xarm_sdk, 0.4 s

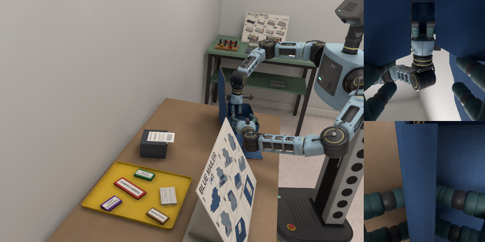R 492 -154 7, 0 0 -100, 0 100 0, 5, tips 19 -11 105, 19 10 106, -19 11 106, -19 -10 104. L 496 59 101, 0 -100 -7, 100 0 0, 64, tips 18 42 131, 19 -38 131, -19 -41 131, -19 41 131. Base. Camera 816 1330 795, -2 -87 -49, -100 1 4
right.set_servo_cartesian([491.5, -154.3, 6.8, -179.8, 0.1, 179.8])
right.set_gripper_position(39)
right.move_thumb(18.6, -10.8, 105.4)
right.move_index(18.6, 10.5, 106.0)
right.move_middle(-18.6, 10.8, 105.7)
right.move_ring(-18.6, -10.1, 104.4)
left.set_servo_cartesian([496.4, 59.0, 100.9, 179.8, 85.9, 89.5])
left.set_gripper_position(485)
left.move_thumb(17.8, 41.6, 131.2)
left.move_index(18.6, -38.4, 130.6)
left.move_middle(-18.6, -41.1, 130.9)
left.move_ring(-18.6, 41.5, 130.8)
base.move(0.0, 0.0, 0.0)

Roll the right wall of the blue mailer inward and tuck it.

right.set_servo_cartesian([491.4, -154.4, -13.8, -179.8, -0.2, 179.8])
right.move_thumb(18.6, -11.7, 106.4)
right.move_index(18.6, 9.7, 106.3)
right.move_middle(-18.6, 9.5, 105.5)
right.move_ring(-18.6, -11.3, 105.5)
left.set_servo_cartesian([496.9, 58.8, 94.8, 183.8, 85.8, 93.7])
left.set_gripper_position(515)
left.move_thumb(18.9, 42.2, 131.2)
left.move_index(18.6, -40.8, 130.6)
left.move_middle(-18.6, -41.5, 130.9)
left.move_ring(-18.6, 41.9, 130.8)
base.move(0.0, -0.1, 0.0)
